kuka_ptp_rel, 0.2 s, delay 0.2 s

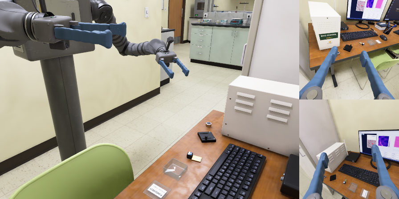R joints 45 55 -40 126 46 -39 -131, 615 -141 1177, 81 58 -7, 58 -81 -4, 124. L joints -30 43 22 130 -123 40 -30, 472 346 947, 86 -39 -34, -42 -91 -1, 66. Camera 998 -458 1232, -60 69 -40, 75 66 0

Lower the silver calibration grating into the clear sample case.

L: PTP_REL {A1 10.23, A2 -0.89, A3 -9.05, A4 -6.22, A5 -8.88, A6 7.23, A7 3.65}
L: GRIP(42.3)
